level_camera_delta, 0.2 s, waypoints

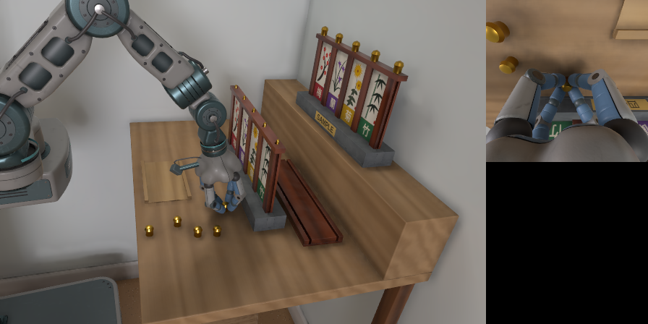R 4 571 765, 20 98 6, 47 -15 87, 15, tips 0 -17 157, 16 0 158, 0 17 158, -17 0 158. Base. Camera 595, 5 50 86, 100 -9 0

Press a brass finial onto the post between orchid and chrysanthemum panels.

R500500500500500500485t500521487i468500477m500466477r534500477 B500500500
